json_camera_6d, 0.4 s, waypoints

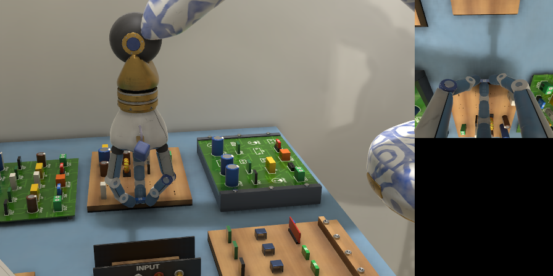R -106 91 893, -2 93 38, -93 -15 32, 10, tips 0 -16 146, 15 10 146, -3 3 144. Base. Camera 455, 1 -93 -38
{"arm": {"position": [-0.106, 0.091, 0.893], "rotation": [-0.355, 0.346, -0.869, -0.935, -0.147, 0.323], "gripper": 0.010, "thumb": [0.000, -0.016, 0.146], "index": [0.015, 0.010, 0.146], "middle": [-0.003, 0.003, 0.144]}, "base": [0.000, 0.000, 0.000]}

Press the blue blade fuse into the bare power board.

{"arm": {"position": [-0.106, 0.094, 0.897], "rotation": [-0.355, 0.345, -0.869, -0.935, -0.148, 0.323], "gripper": 0.000, "thumb": [0.000, -0.010, 0.143], "index": [0.009, 0.002, 0.142], "middle": [-0.003, 0.002, 0.144]}, "base": [0.000, 0.000, 0.000]}
